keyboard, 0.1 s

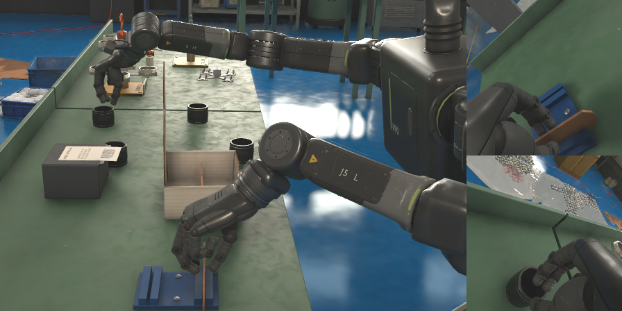R -308 472 1564, -5 100 4, -82 -7 56, 13, tips 15 33 125, 24 61 125, 7 61 125, -10 40 66, -21 39 59. L -28 498 811, -6 100 0, 100 6 4, 13, tips 15 -33 124, 24 -61 125, 7 -61 125, -10 -40 66, -21 -39 60. Base. Camera 548, 1 37 93, 100 -3 0

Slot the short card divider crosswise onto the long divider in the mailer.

R> x1 L> a1 f1 x5 thumb 0 -4 0 index 0 4 0 middle 1 5 1
